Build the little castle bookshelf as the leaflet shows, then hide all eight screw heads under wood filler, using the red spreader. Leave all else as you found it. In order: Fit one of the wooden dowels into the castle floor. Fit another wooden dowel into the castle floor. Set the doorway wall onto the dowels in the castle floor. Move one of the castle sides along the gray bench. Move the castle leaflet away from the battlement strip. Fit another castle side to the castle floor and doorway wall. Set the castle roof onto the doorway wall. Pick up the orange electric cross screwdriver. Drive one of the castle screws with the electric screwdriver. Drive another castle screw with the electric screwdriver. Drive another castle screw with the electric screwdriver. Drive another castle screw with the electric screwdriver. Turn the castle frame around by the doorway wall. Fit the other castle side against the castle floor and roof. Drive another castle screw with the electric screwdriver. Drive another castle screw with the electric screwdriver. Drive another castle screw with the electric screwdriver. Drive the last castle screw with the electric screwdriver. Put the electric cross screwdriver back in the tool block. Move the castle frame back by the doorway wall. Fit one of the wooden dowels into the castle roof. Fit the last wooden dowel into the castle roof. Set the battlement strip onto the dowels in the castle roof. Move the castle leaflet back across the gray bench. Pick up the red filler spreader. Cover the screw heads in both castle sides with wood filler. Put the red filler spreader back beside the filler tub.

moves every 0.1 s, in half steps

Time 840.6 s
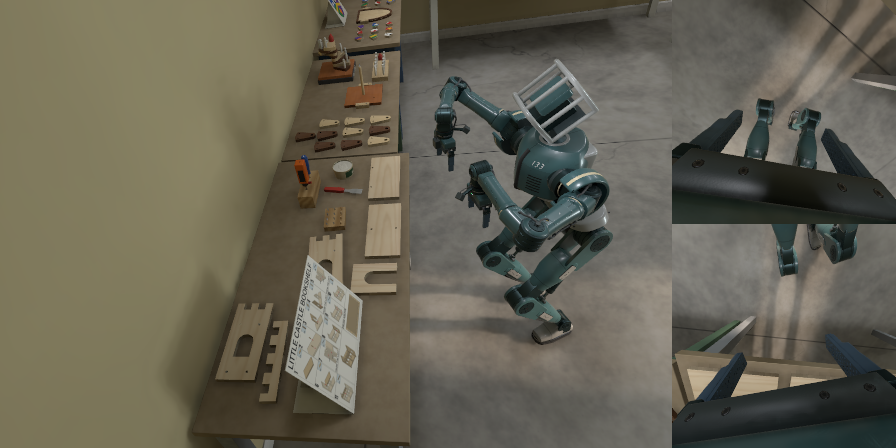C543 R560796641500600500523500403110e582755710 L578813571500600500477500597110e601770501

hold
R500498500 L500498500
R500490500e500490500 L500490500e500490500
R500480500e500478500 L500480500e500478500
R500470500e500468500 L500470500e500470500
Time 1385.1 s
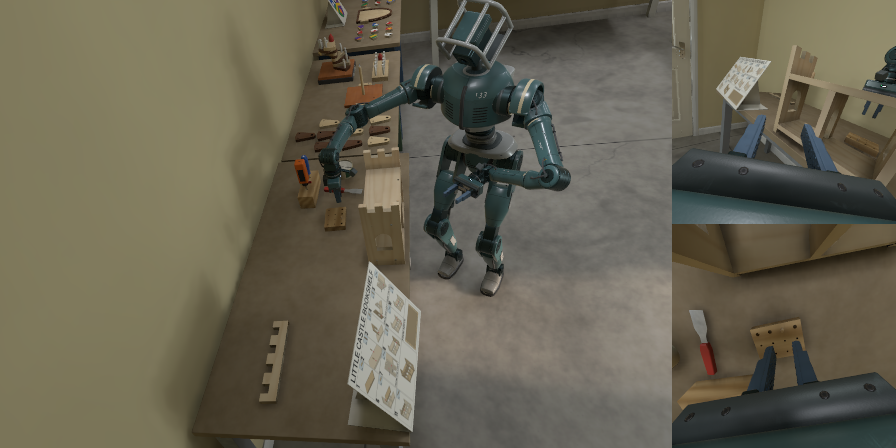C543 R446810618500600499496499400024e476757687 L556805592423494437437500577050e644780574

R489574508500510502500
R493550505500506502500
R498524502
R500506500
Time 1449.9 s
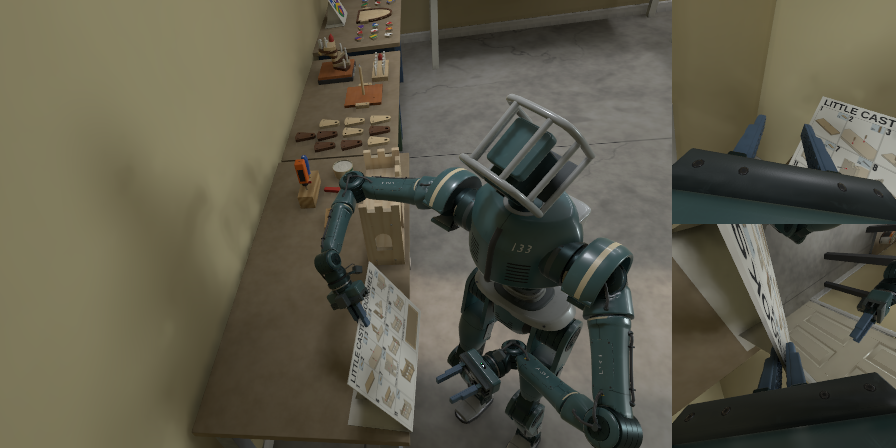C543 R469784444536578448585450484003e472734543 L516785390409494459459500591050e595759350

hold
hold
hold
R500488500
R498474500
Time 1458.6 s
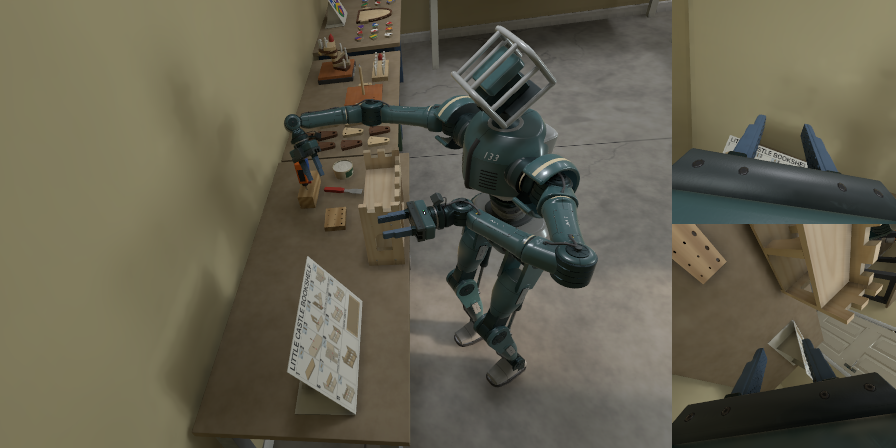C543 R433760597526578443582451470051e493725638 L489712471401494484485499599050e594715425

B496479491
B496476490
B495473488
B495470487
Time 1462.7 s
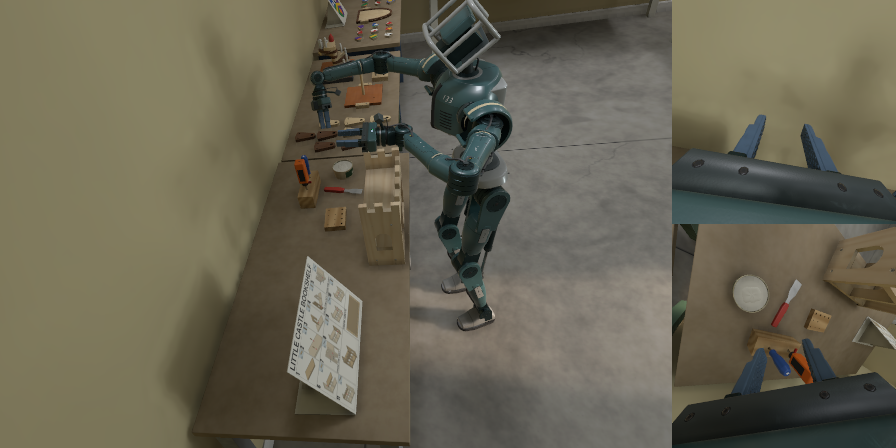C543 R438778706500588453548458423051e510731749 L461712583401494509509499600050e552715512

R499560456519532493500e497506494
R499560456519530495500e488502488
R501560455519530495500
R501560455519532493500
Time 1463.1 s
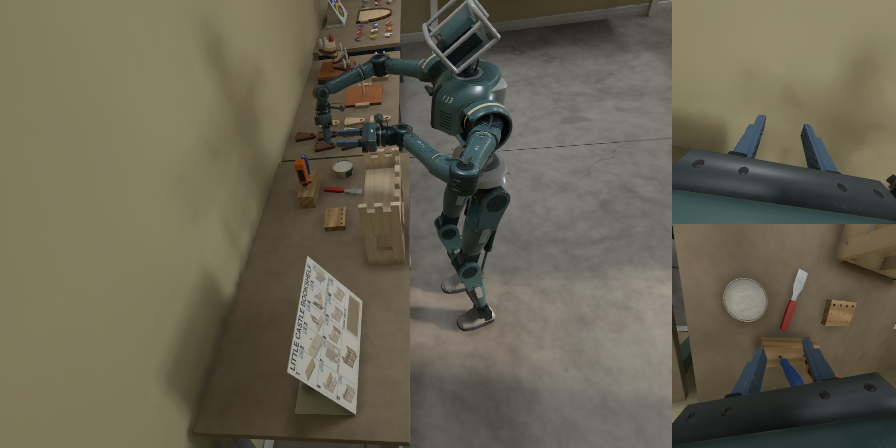C543 R438791696496594466527468409051e508732746 L461712583401494509509499600050e552715512

R501560455519532493500
R499560456517532493500
R499560458517532493500
R501560457519530493500
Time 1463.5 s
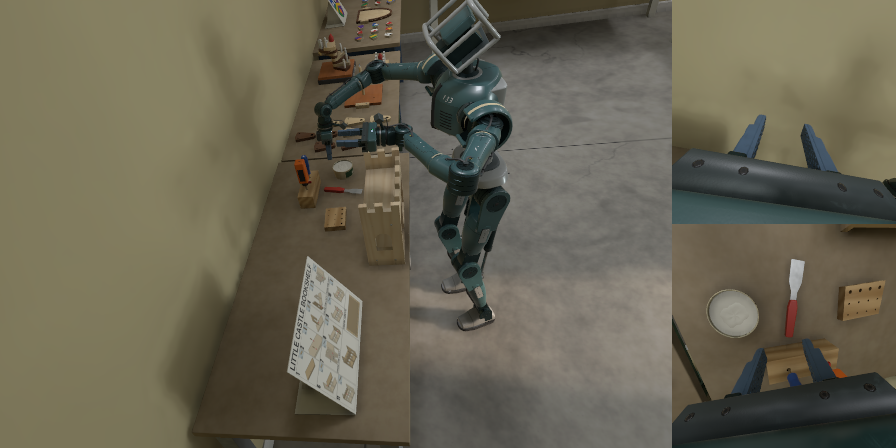C543 R437804687495598480503480402051e503735739 L461712583401494509509499600050e552715512

R502560455519530493500
R501558457519532493500
R501556459517530493500e471518436
R502550461515526495500e475514439
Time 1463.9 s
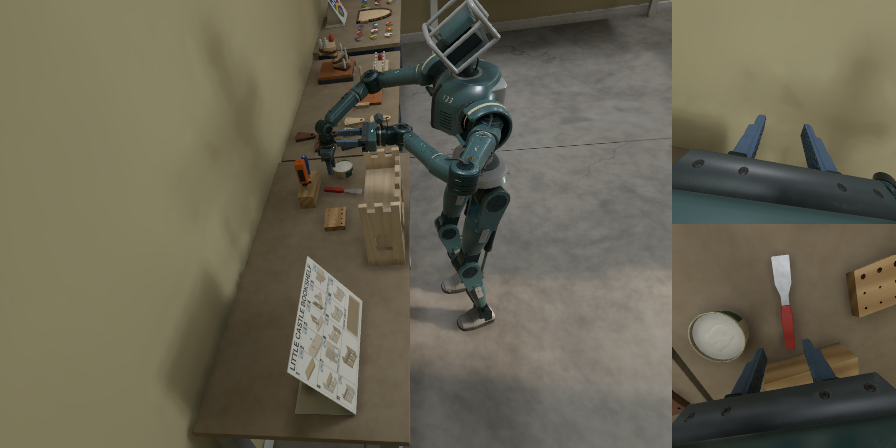C543 R438817678498600494480494402051e496739726 L461712583401494509509499600050e552715512

R501538471511520496500
R501524482508514499500
R501510494504506499500
R502504498
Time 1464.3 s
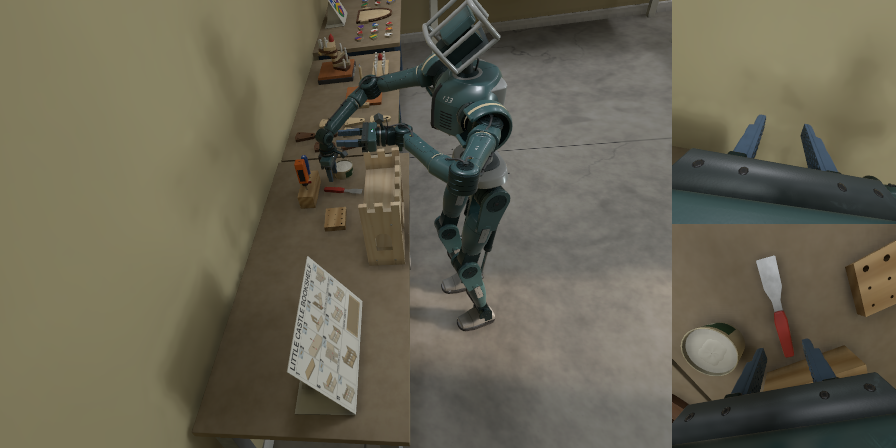C543 R438821674499600499472499404051e494742718 L461712583401494509509499600050e552715512

hold
hold
R500520500
R498542500
R498564500
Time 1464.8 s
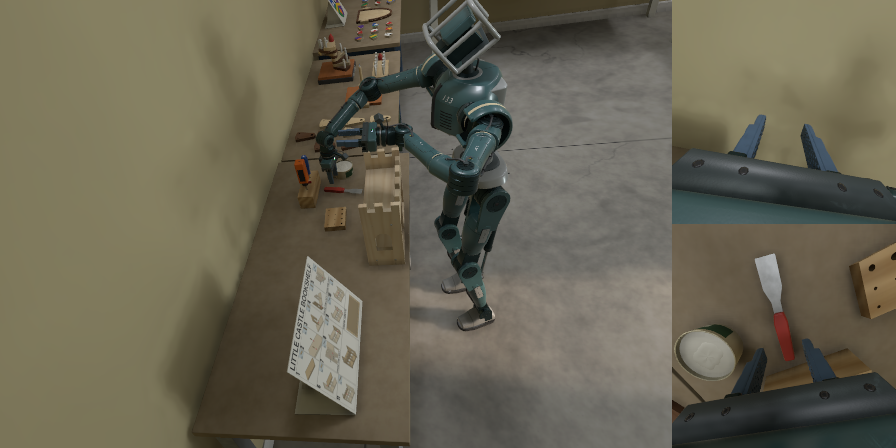C543 R438826674499600499472499404051e494744717 L461712583401494509509499600050e552715512

R498572500
R500568500
R500554500
R500534500
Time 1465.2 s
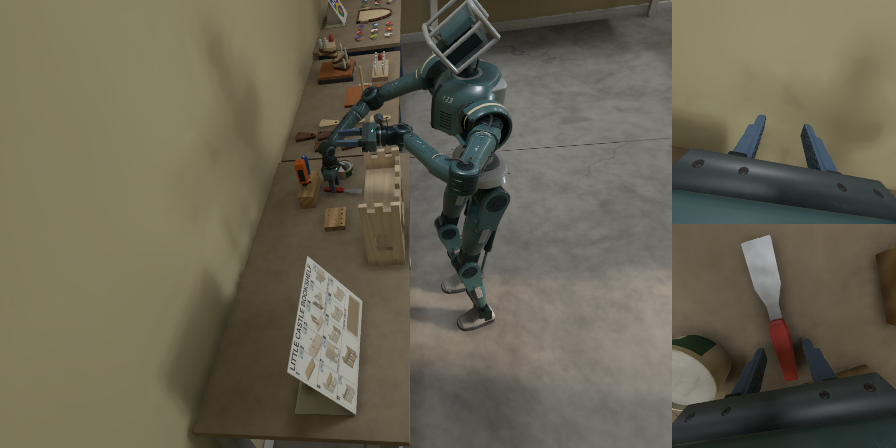C543 R438839674499600499472499404051e495752711 L461712583401494509509499600050e552715512

R500520500
R500510500
hold
hold
R498498500500500500460
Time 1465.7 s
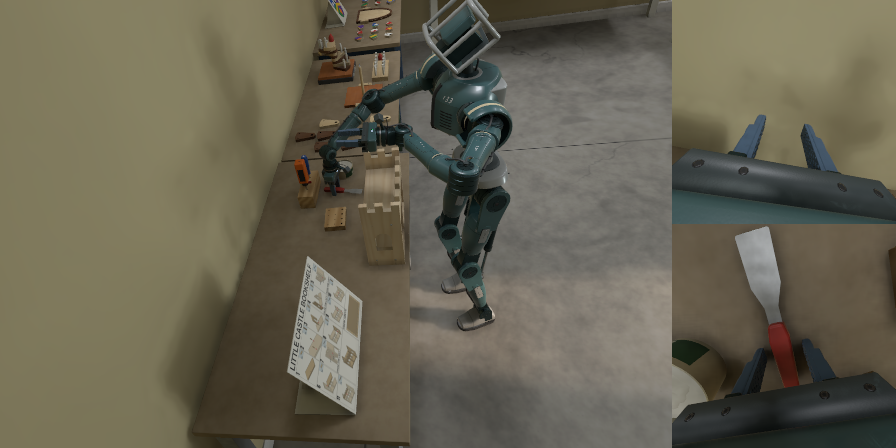C543 R438842674499600499472499404051e495754710 L461712583401494509509499600050e552715512

R498498500500500500460
R500500500500500500460
hold
hold
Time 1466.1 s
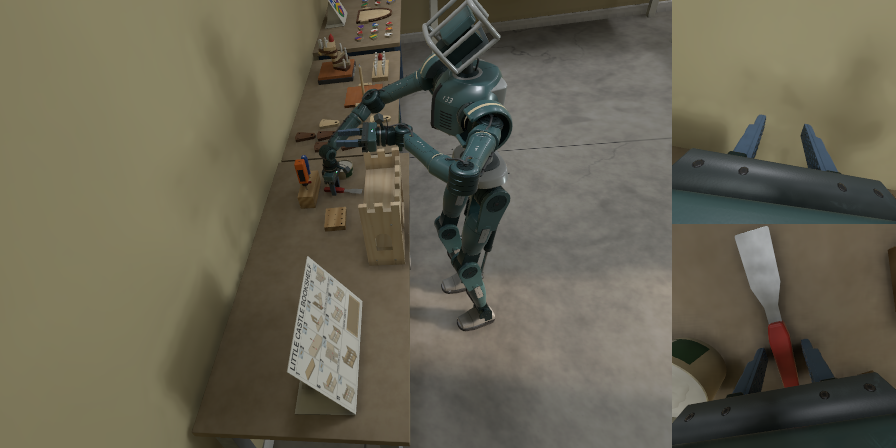C543 R437842675499600499472499404044e495754710 L461712583401494509509499600050e552715512

R500500500500500500460
R500500500500500500466
hold
hold
hold
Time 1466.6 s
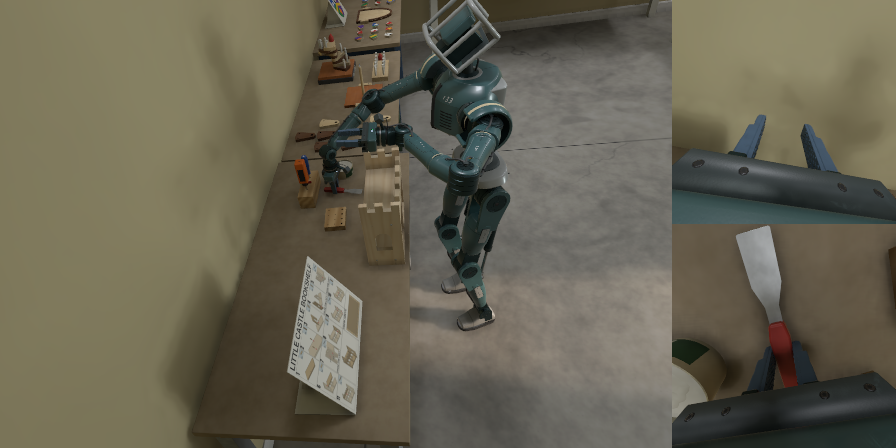C543 R437842675499600499472499404024e495754710 L461712583401494509509499600050e552715512

R500486500
R500470500e494476513
R502452500500496500500
R506444499500488500500
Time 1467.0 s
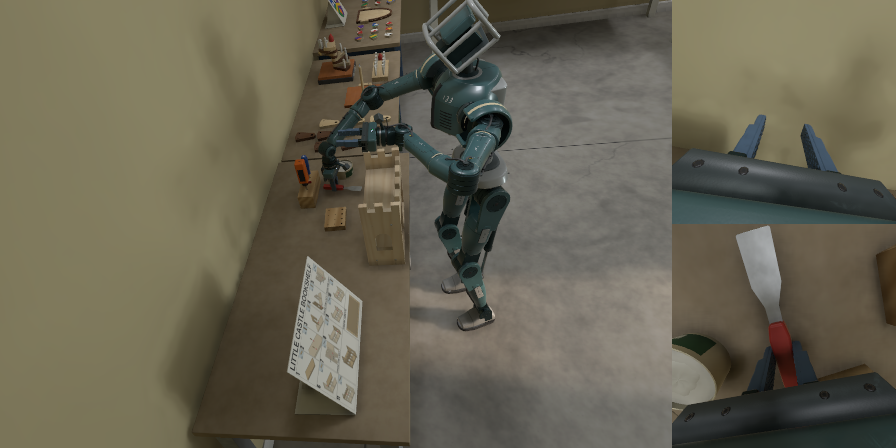C543 R438836674499600499473499404024e495750713 L461712583401494509509499600050e552715512

R512454498500472498500
R515472495502458498500
R519486495502448498500
R522488496502444500500
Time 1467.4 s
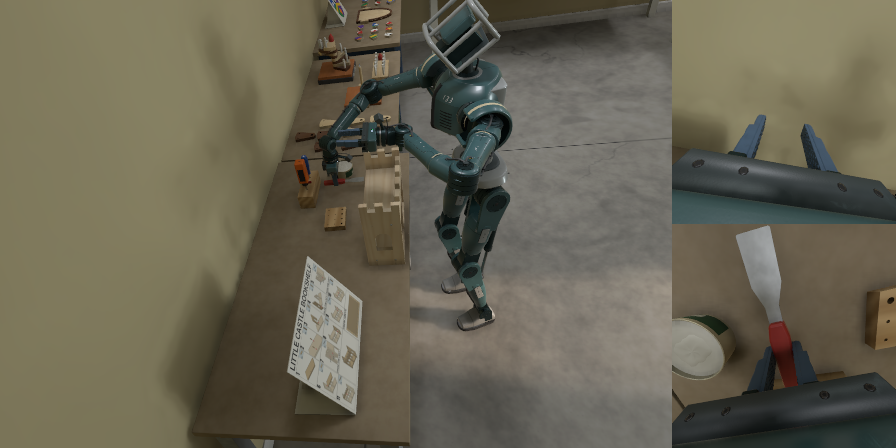C543 R441829674500600500501500400024e495746717 L461712583401494509509499600050e552715512

R522490496502444500500
R521490494502444498500e502486512
R521492494502444498500e499486508
R521492494500444498500e500488510
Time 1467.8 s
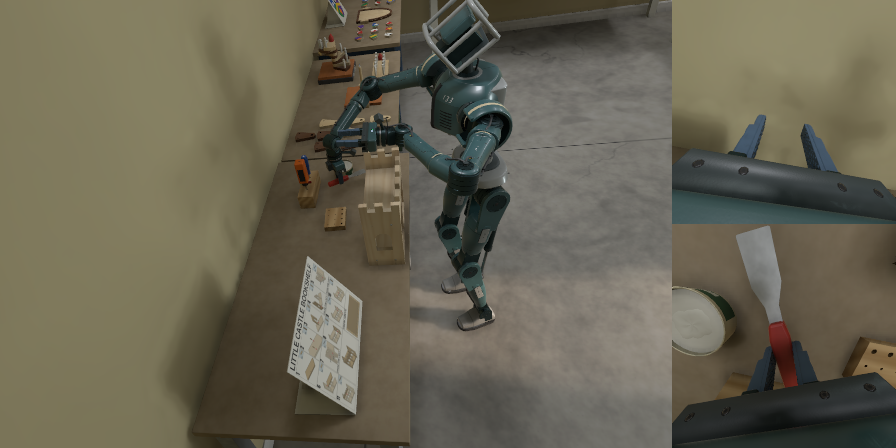C543 R445827673500600501542501409024e495744720 L461712583401494509509499600050e552715512

R522492496500444498500
R522492496502444498500
R521492494502444498500
R521492494500444498500
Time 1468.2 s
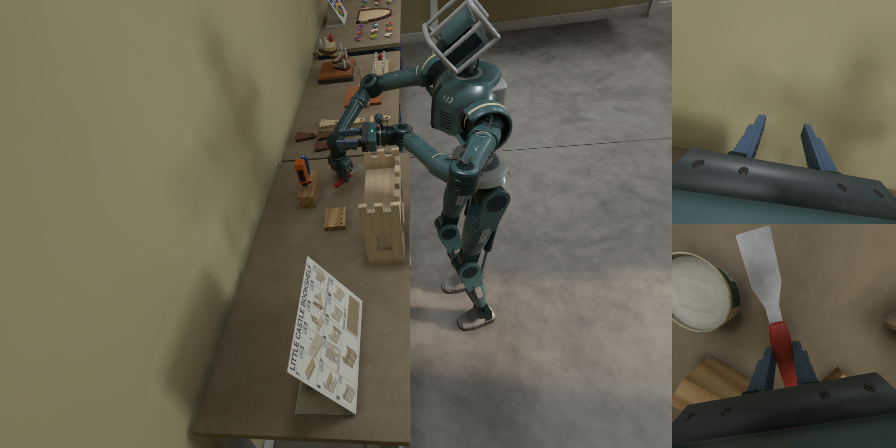C543 R450826671500600502576501435024e495742722 L461712583401494509509499600050e552715512

R522494496500444498500
R522496496500444498500e501490508
R521496494500444498500e501486508
R521496494500444498500
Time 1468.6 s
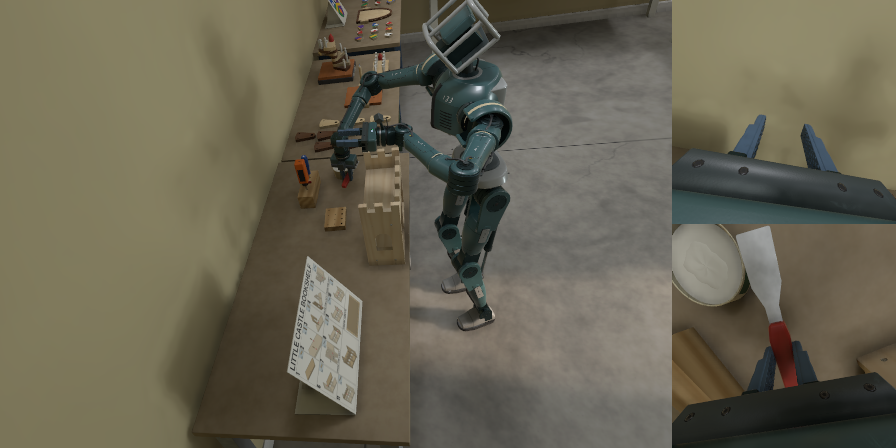C543 R455825670500600502596500472024e496740724 L461712583401494509509499600050e552715512

R521498494502444498500
R521498494500444498500
R521498494500444498500
R522500496500444498500
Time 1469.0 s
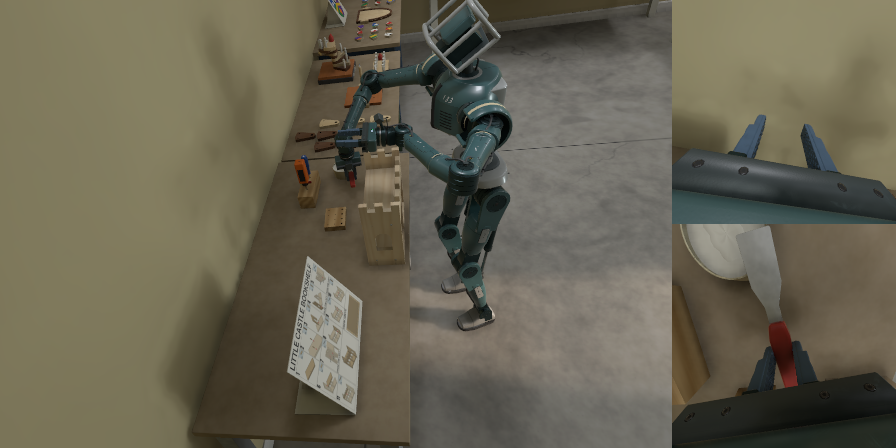C543 R460824669500600503599499513024e496740725 L461712583401494509509499600050e552715512

R522502496500444498500
R523502494500444498500e501492504
R521502494500444498500e498490500
R521502494500444498500
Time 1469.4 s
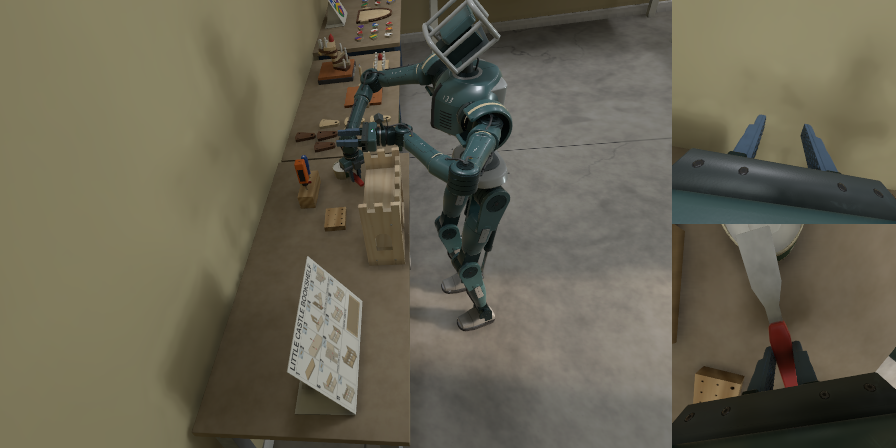C543 R464825668500600503585498552024e496738726 L461712583401494509509499600050e552715512

R523506494500444498500
R521504494498444498500
R521506494498444498500
R522508496500442498500
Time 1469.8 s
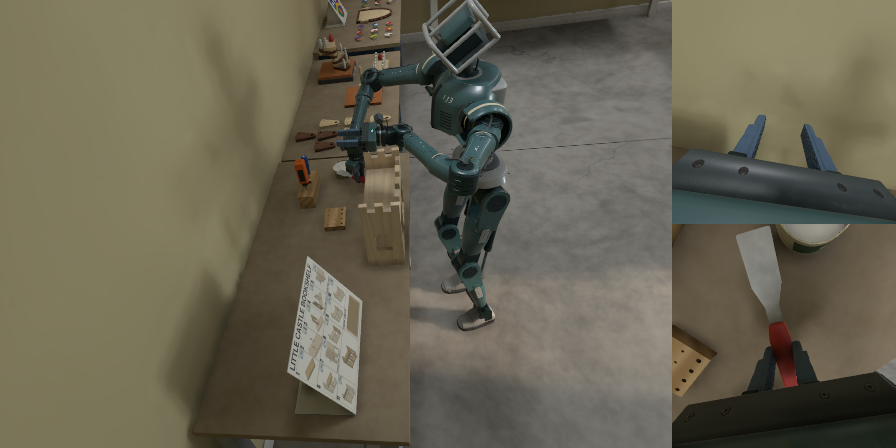C543 R469826667500600502556498583024e497739727 L461712583401494509509499600050e552715512

R522508496500442498500
R521508494498444500500e497494496
R521508494498444500500
R521508494498444498500
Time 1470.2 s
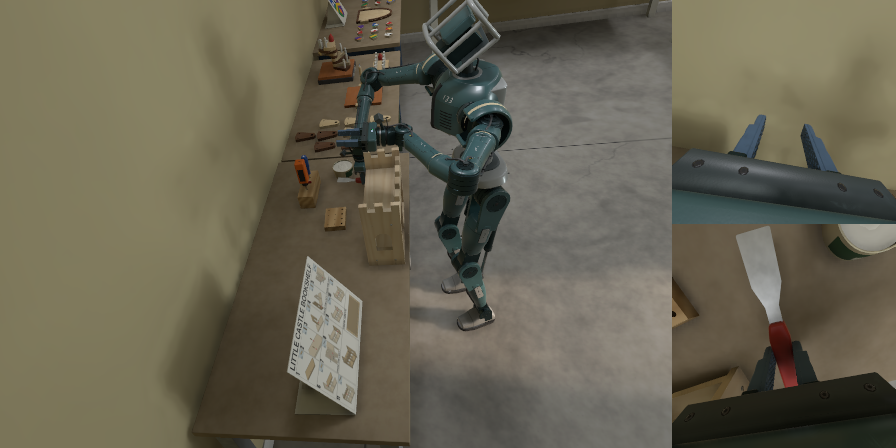C543 R474828666499600501517499599024e497738727 L461712583401494509509499600050e552715512

R521510494500444498500
R521512494500444500500
R523510494498444500500
R523510494498444498500
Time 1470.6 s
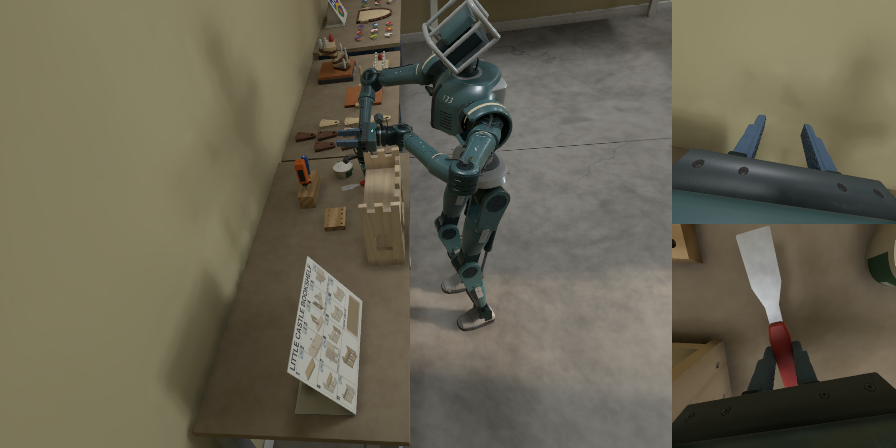C543 R478830665499600501476499597024e497738727 L461712583401494509509499600050e552715512

R522512496498444498500
R519512495498448500500
R515508495498458500500e497496494
R511504496500472500500
